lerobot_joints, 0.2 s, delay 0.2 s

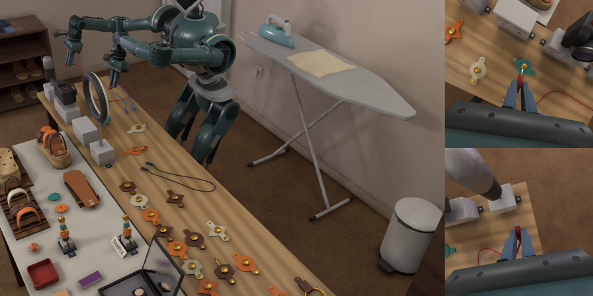R joints 51 59 -35 97 64 -94 25, 522 -390 149, 33 -1 -95, -3 -100 1, 10. L joints 104 7 -98 97 -94 86 -75, 444 -35 176, 30 7 -95, 26 -97 1, 10. Torso joints 360. Base. Camera 1174 1758 1211, -49 -64 -59, -81 58 5
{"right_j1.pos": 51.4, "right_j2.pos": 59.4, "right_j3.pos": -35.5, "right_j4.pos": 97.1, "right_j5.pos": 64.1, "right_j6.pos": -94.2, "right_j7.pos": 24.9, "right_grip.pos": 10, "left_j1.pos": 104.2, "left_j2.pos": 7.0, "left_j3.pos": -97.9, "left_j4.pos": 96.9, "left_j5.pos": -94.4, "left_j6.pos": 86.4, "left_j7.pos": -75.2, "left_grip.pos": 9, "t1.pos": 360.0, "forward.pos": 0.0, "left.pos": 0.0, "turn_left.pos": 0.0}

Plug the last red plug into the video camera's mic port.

{"right_j1.pos": 49.0, "right_j2.pos": 53.6, "right_j3.pos": -39.1, "right_j4.pos": 96.0, "right_j5.pos": 57.8, "right_j6.pos": -90.2, "right_j7.pos": 28.5, "right_grip.pos": 0, "left_j1.pos": 104.2, "left_j2.pos": 7.0, "left_j3.pos": -97.9, "left_j4.pos": 96.9, "left_j5.pos": -94.3, "left_j6.pos": 86.4, "left_j7.pos": -75.1, "left_grip.pos": 0, "t1.pos": 360.0, "forward.pos": 0.0, "left.pos": 0.0, "turn_left.pos": 0.0}
